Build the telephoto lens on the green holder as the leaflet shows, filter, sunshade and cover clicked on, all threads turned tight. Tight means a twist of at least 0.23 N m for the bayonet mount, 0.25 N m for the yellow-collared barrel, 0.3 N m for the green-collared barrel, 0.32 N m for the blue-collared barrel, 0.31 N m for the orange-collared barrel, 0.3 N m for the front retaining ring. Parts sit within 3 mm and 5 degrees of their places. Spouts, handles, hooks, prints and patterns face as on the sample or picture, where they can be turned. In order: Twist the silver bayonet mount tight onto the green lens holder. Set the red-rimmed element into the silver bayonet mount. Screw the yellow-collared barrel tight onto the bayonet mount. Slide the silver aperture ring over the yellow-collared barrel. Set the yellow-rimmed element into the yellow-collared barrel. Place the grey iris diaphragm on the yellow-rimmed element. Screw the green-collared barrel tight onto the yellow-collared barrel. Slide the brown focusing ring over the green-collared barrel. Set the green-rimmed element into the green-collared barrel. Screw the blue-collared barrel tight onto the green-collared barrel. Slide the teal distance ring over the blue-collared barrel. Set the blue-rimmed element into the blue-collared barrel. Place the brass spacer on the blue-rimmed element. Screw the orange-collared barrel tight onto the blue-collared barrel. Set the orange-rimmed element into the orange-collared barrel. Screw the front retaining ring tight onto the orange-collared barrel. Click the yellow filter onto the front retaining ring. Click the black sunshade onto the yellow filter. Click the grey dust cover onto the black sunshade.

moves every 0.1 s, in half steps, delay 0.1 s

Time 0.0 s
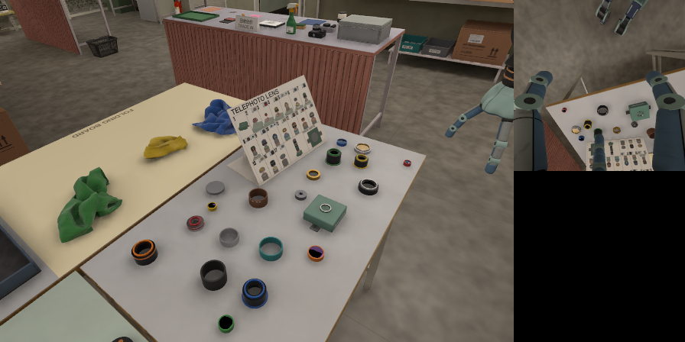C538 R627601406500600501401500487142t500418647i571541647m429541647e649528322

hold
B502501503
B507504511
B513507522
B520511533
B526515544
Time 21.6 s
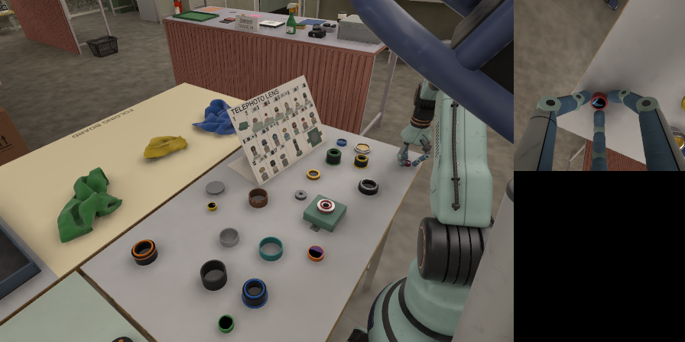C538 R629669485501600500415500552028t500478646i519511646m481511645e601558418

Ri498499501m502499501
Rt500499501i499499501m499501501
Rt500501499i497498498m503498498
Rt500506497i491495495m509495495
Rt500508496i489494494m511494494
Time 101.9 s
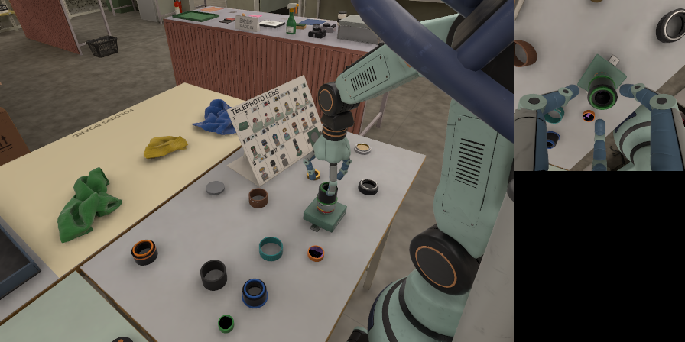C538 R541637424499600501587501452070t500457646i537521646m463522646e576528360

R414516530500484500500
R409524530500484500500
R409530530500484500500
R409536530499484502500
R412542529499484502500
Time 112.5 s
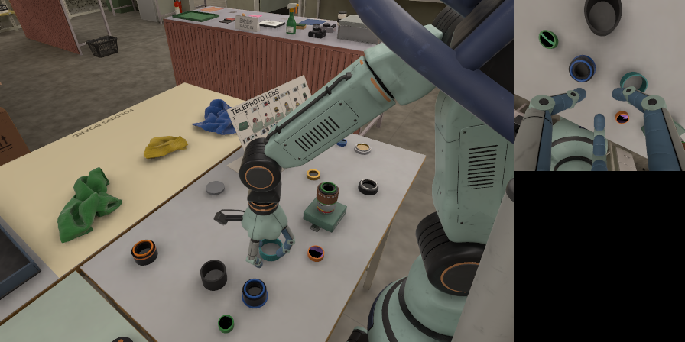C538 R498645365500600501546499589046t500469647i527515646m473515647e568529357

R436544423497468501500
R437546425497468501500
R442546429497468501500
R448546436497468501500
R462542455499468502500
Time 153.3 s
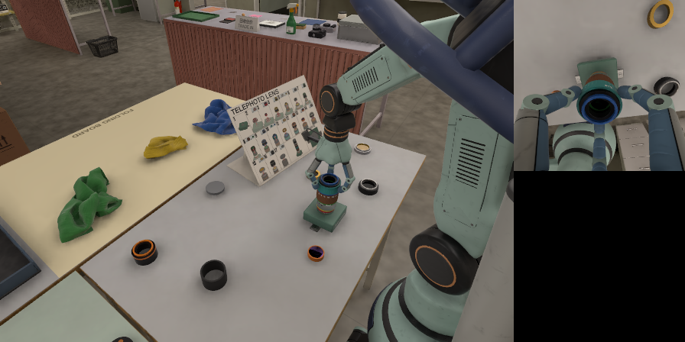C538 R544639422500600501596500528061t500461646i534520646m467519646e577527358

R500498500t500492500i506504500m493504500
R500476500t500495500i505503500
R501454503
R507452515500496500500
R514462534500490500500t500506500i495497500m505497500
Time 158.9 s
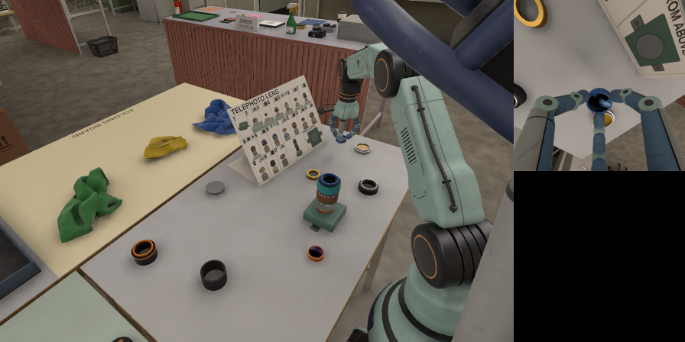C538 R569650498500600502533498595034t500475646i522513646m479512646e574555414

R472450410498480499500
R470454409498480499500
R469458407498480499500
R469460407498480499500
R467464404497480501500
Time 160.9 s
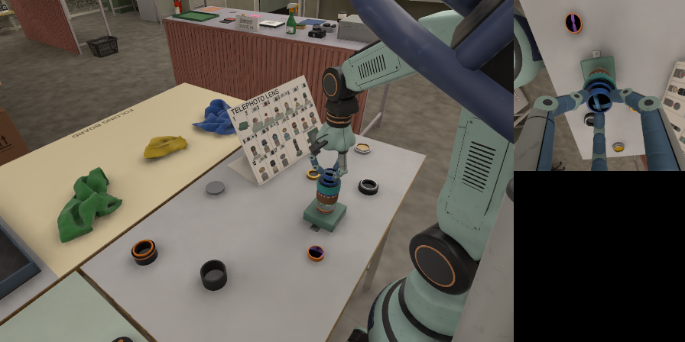C538 R545629422500600501472499596034t500475646i522513646m479512646e580527353

R500510500
R500510500
R500508500
R500508500
R500508500
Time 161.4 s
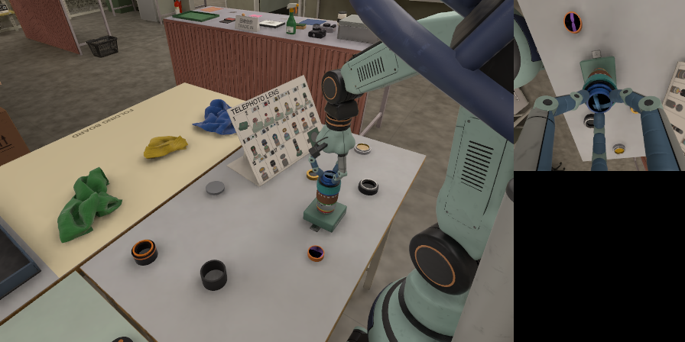C538 R545632422500600501472499596034t500475646i522513646m479512646e579527354

R500508500
R500508500
R500500500
hold
hold
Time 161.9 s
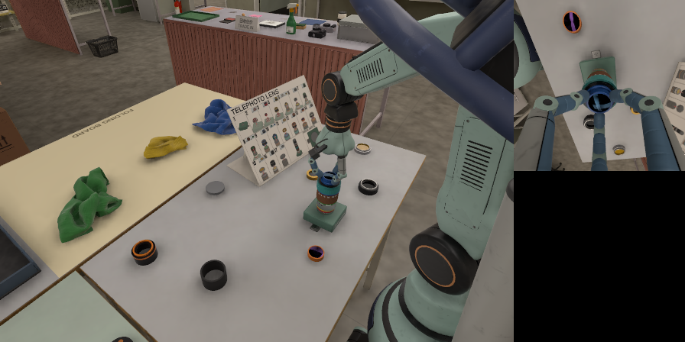C538 R545632422500600501472499596034t500475646i522513645m479512646e579527354

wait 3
Rt500509497i489493495m512494495
Rt500504499i495497498m505497498
Rt500499500i501500500m499500500
Rt500497500i502501500m498501500
R500500500500498500500t500496500i503502500m496502500
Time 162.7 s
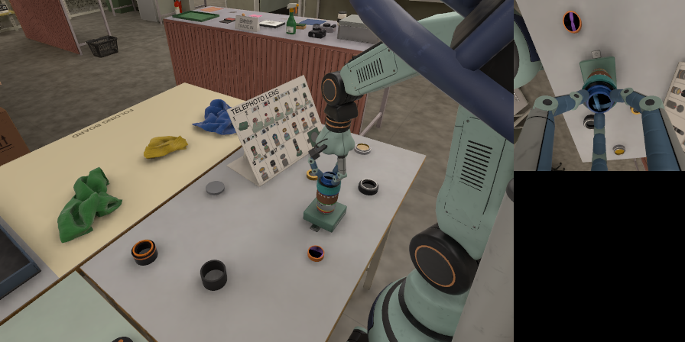C538 R545632422500600501472499596037t500473646i524513646m478513646e579527354

R500496500t500499500i501501500m498501500
R499478502t500495500i504503500m495503500
R500460513500498500500t500493500i506504500m493504500
R499460540500494500500t500493501i506504501m493504501
R496470568500490500500
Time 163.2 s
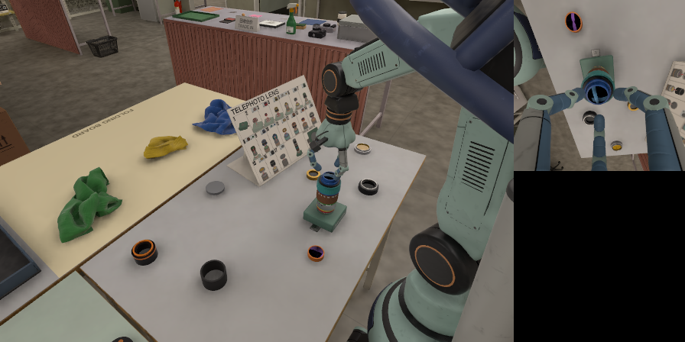C538 R545626425500600501470499595051t500466646i529517646m471517646e580527353

R493490588500488500500
R495510595500488500500t500499500i501501500
R496536592500488500500
R495556583503488499500i501500500
R496570573503488499500
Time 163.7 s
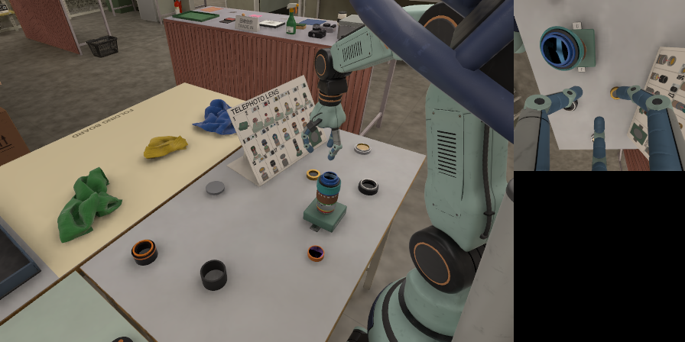C538 R543631450500600500459500591058t500463647i532519646m468518647e570532376

R497578564502486501500
R496584560502486501500
R496586556502488501500
R496582547502488501500
R497576539502488501500
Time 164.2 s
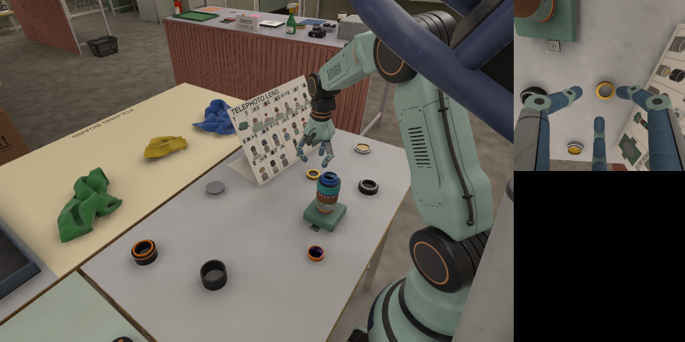C538 R542653467500600500448500585058t500463647i532518646m468518647e564544396

R499560527502488501500
R501544515502488501500
R500522506
hold
hold
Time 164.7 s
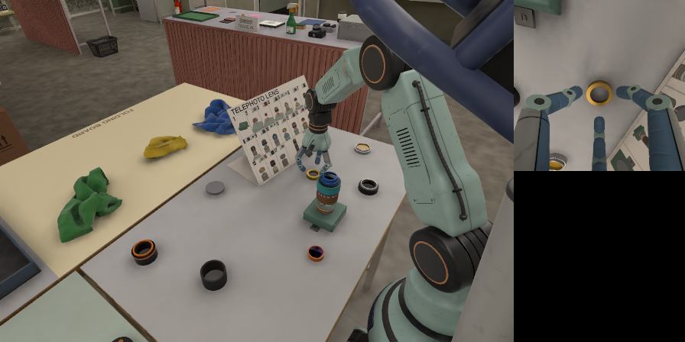C538 R542663471500600501441499581058t500463647i532518646m468518647e562549403

R500500500
R500502500
R500514500
R500526500
R500528500
R500524500
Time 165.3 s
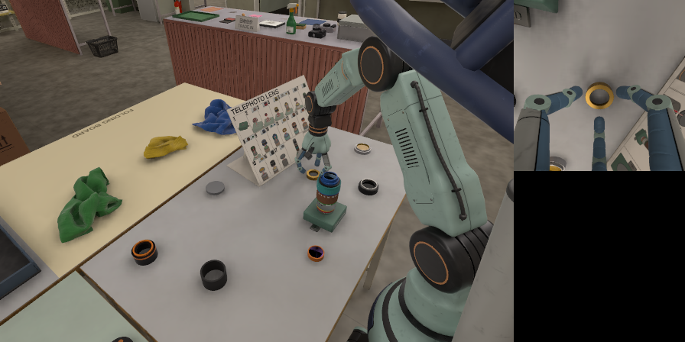C538 R542666471500600501441499581058t500463647i532518646m468518647e562550404

R500516500
R500510500
hold
hold
Rt500506500i495497500m505497500
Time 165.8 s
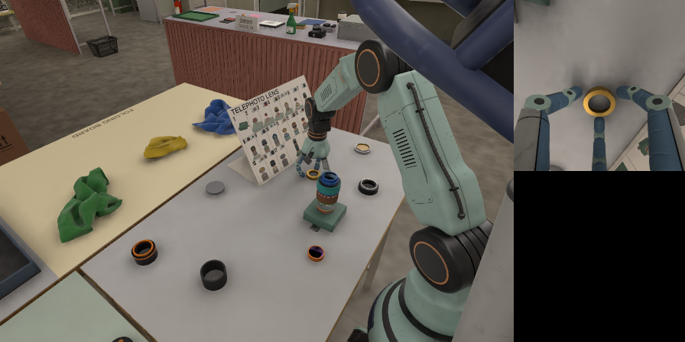C538 R542670471500600501441499581058t500463647i532518646m468518647e561552406

Rt500502500i498499500m502499500
Rt500505499i494497499m507496499
Rt500509498i490494497m511494497
Rt500510497i489493496m512493496
Rt500509498i490494497m510494497
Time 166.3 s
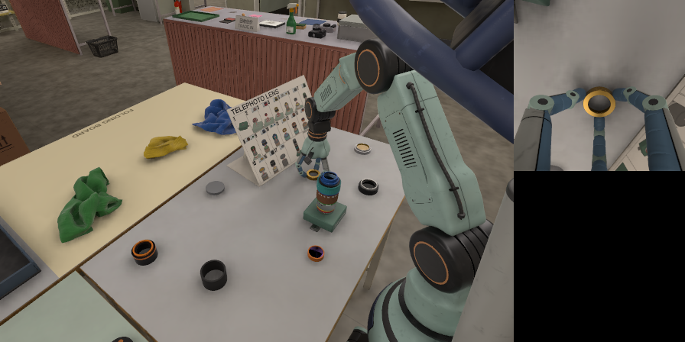C538 R542670471500600501441499581044t500470646i526515645m475515646e561552406

hold
hold
R500476494500496500500
R501450485500492500500
R502430471500490500500
R501418460500488500500
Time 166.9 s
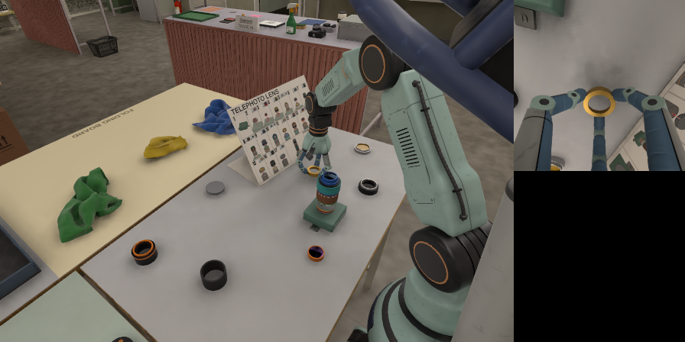C538 R542663469500600501438499579043t500470646i526515646m475514646e562549403

R501414454500488500500
R502416450498488499500
R504416446498488499500
R503418442498488499500
R503424436498488499500
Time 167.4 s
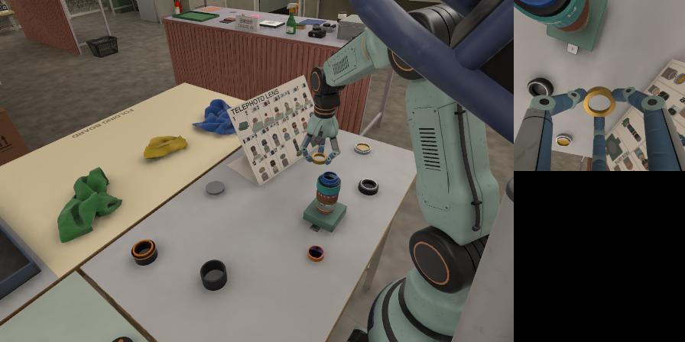C538 R543637453500600501429499570043t500470646i526515646m475514646e569534380

R503432429498488499500
R504448421500488500500
R504464415500490500500
R505484413498488499500
R504502421498488499500
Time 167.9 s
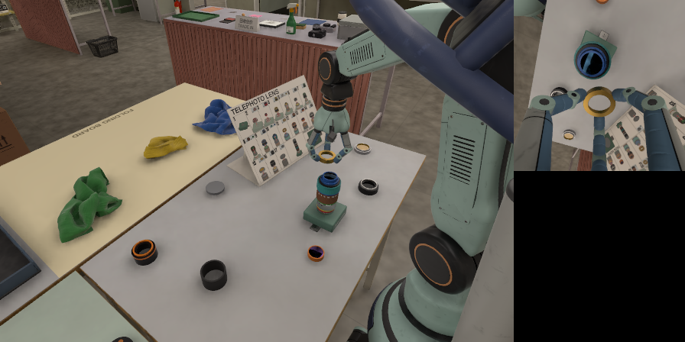C538 R544625431500600502421499562043t500470646i526515646m475514646e577527358

R502516444498488499500
R502522465498490499500
R499514485497494501500
R499504496
hold
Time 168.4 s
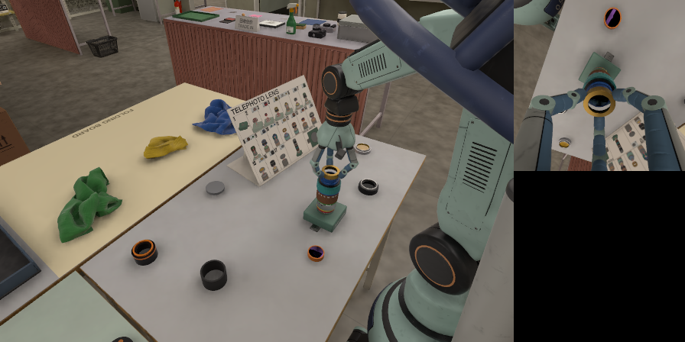C538 R544628422500600501417499556043t500470646i525515646m475514646e580527352

hold
hold
R500504500
R500510500
R499512502
R500510500
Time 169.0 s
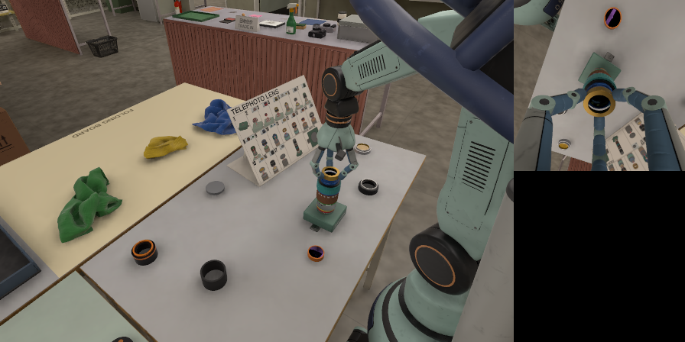C538 R544630422500600501417499556043t500470646i525515646m475514646e580527353

R500510500
R500510500
R500510500
R500508500
R500506500
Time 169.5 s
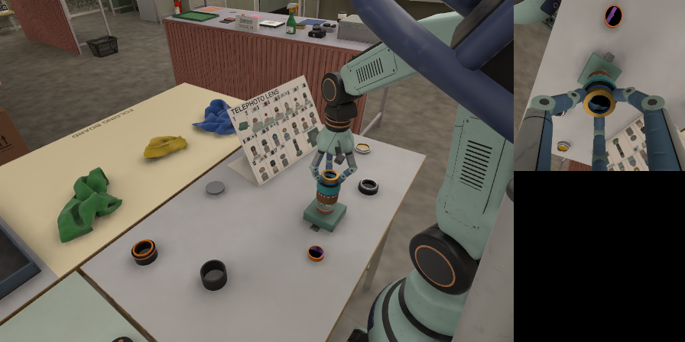C538 R544632422499600501417499556043t500470646i526515646m475514646e579527354

R500500500
hold
R500500500
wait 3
Rt500504499i495497499m505498499
Rt500499500i499500500m501500500
R500500500500498500500t500498500i502501500m498501500
Rt500496500i503502500m496502500
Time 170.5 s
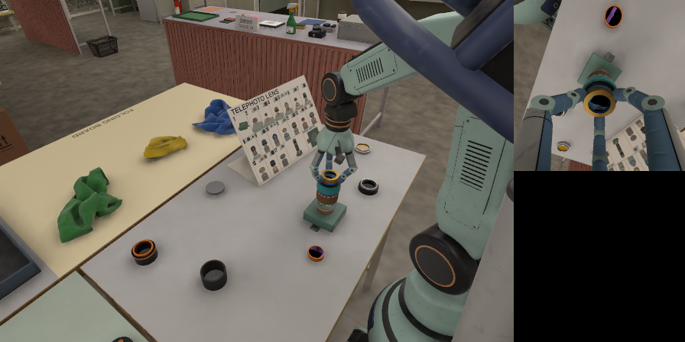C538 R544632422500600501417499556045t500469646i526515646m474515646e579527354

Rt500494500i506503500m494503500
R500498500t500498500i502501500m497501500
R496478499500498500500t500490500i509505500m490506500
R489460496500494500500t500491500
R460466488500486500500i507504500
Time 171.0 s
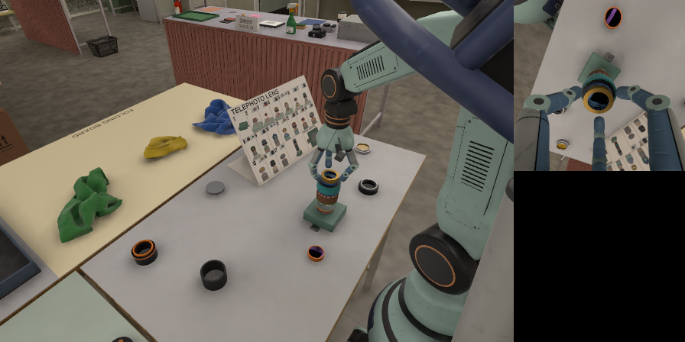C538 R544629422500600501416499554062t500461646i533519646m466519646e579527353

R426480481500476500500
R403494475500472500500
R394500470500472500500
R392504469500472500500
R392506469499472502500
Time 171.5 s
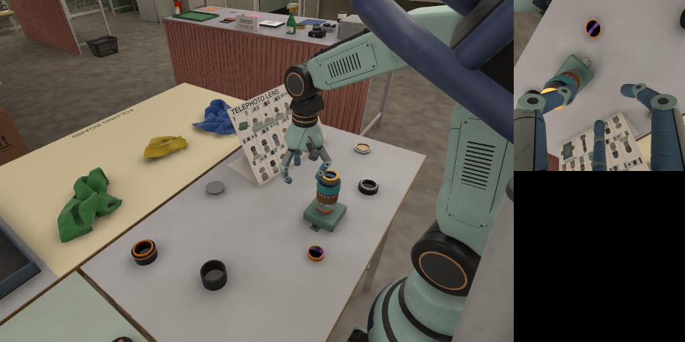C538 R518625415501600501405500531072t500456646i538522646m462522646e575528359

R394510470499472502500
R391514471499470502500
R391516471499470502500
R392518469499472502500
R394522470499472502500
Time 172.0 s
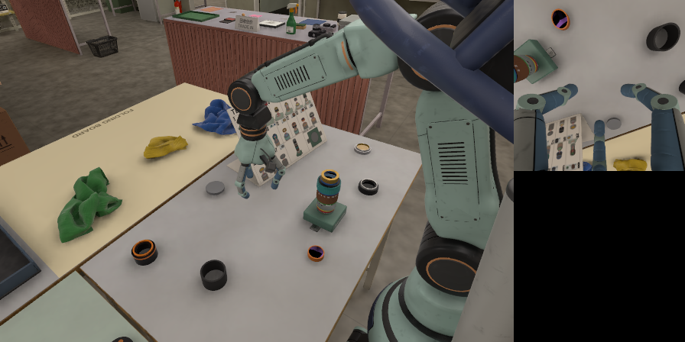C538 R492628407500600501400500507073t500456646i538522646m462522646e563532365

R393524472499472502500
R395528472499472502500
R395532472499472502500
R395534472499470502500
R397536473499470502500
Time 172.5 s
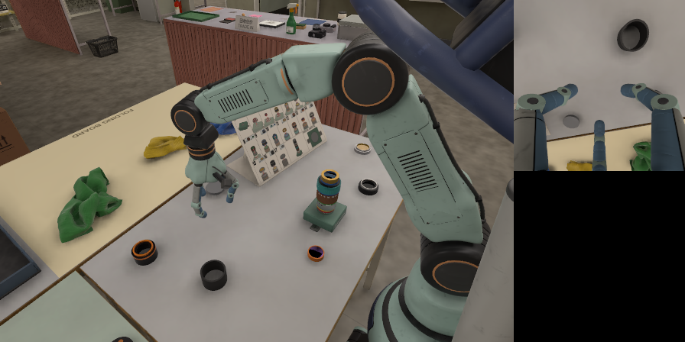C538 R460636398500600501403501477073t500456646i538522646m462522646e537545370

R397540473499472502500
R397540473499472502500
R400542472499472502500
R402544472499472502500
R407546476499472502500
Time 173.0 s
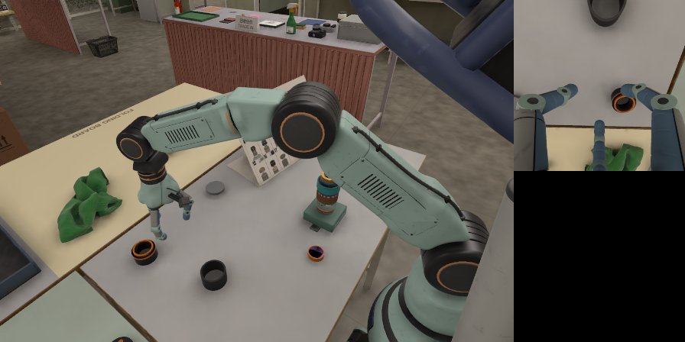C538 R432647390501600501412501452073t500456646i538522646m462522646e515567369

R416546480499472502500
R436542484499472502500
R459534490499474502500
R480518495501484503500
R494506498501494503500
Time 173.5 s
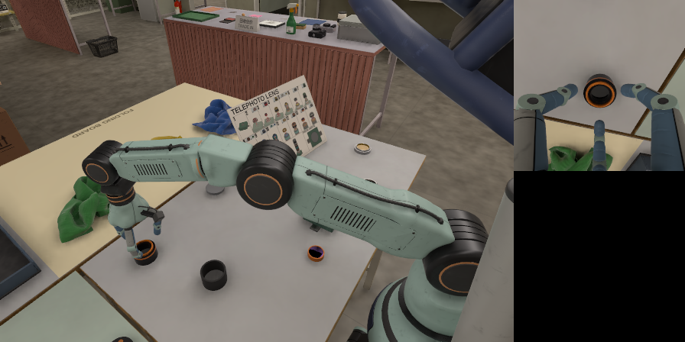C538 R418657386500600500425500434073t500456646i538522646m462522646e503589368

hold
hold
R499516502
R499532502
R499536502
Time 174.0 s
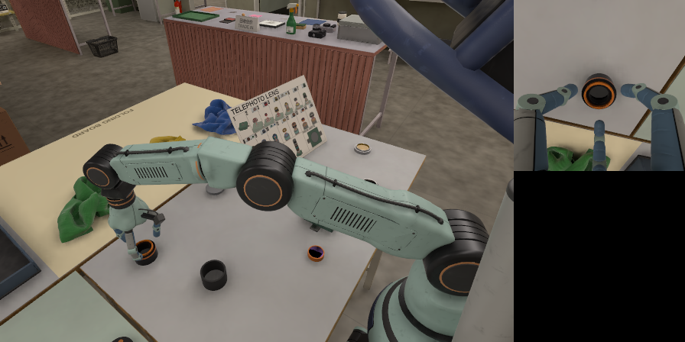C538 R417659386499600501426500433073t500456646i538522646m462522646e503589368

R502534501
R502530501
R500522500
R500514500
R500506500
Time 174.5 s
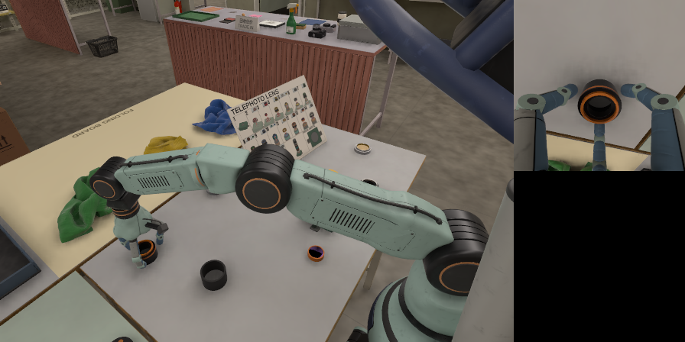C538 R417667386499600501426500433073t500456646i538522646m462522646e502591368

hold
Rt500506500i495497500m505497500
Rt500502500i498499500m502499500
Rt500508499i490494499m510494499
Rt500505500i496498500m504498500
Ri496498500m504498500
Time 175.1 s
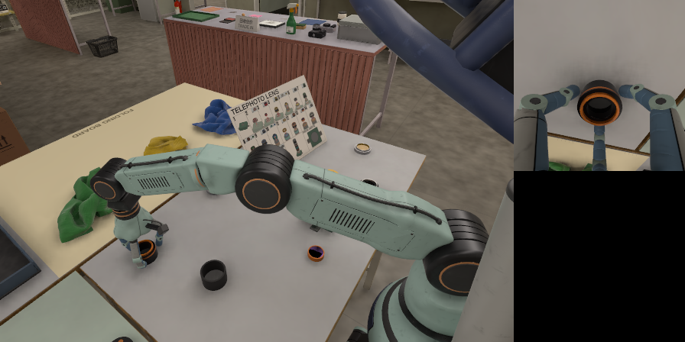C538 R417667386499600501426500433060t500461646i533519646m467519646e502591368

R500500500500502500500i497498500m503498500
Rt500509497i487492496m513492496
Rt500517495i478487492m522487492
Rt500519494i476486490m524486490
R502498501500498500500
